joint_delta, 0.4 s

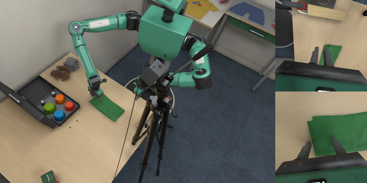R joints 89 48 -124 101 -97 54 -115, 540 -285 24, 0 4 -100, 17 99 4, 63. L joints 107 18 -121 117 -98 57 0, 477 20 170, 16 -6 -99, 97 -16 17, 16. Torso joints 621. Base. Camera 1292 260 1418, -56 -17 -81, -43 90 11

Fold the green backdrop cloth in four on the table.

R493498499494496495500500 B500500500
